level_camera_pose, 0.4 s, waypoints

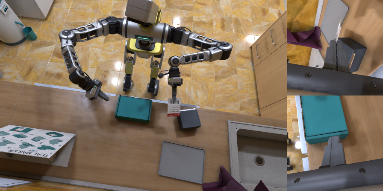R -163 940 352, 63 72 -28, -15 -24 -96, 0. L 226 924 358, 5 52 -86, -4 86 51, 0. Base. Camera 1120, 5 93 37, 100 -5 0
R459735338563572472485476404000 L556731340505552414496586551000 B500500500

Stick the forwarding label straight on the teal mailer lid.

L517740344494532405501595532000
